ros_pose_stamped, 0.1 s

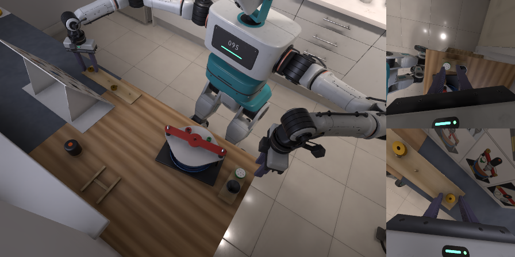R 480 -592 821, 0 0 -100, 66 -75 0, 50. L 410 350 997, 0 0 -100, 88 47 0, 34. Base. Camera 795 337 1647, -44 -31 -84, -68 73 8
right_pose: {position: {x: 0.4800, y: -0.5922, z: 0.8213}, orientation: {x: -0.936, y: -0.352, z: -0.001, w: 0.001}}
right_gripper: {position: 0.0505}
left_pose: {position: {x: 0.4096, y: 0.3501, z: 0.9971}, orientation: {x: -0.514, y: -0.858, z: 0.000, w: 0.001}}
left_gripper: {position: 0.0339}
base: {forward: 0.0000, left: 0.0000, turn_left: 0.000}

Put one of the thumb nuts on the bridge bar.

right_pose: {position: {x: 0.4801, y: -0.5922, z: 0.8216}, orientation: {x: -0.936, y: -0.352, z: -0.001, w: 0.000}}
right_gripper: {position: 0.0105}
left_pose: {position: {x: 0.4096, y: 0.3501, z: 0.9972}, orientation: {x: -0.514, y: -0.858, z: 0.000, w: 0.001}}
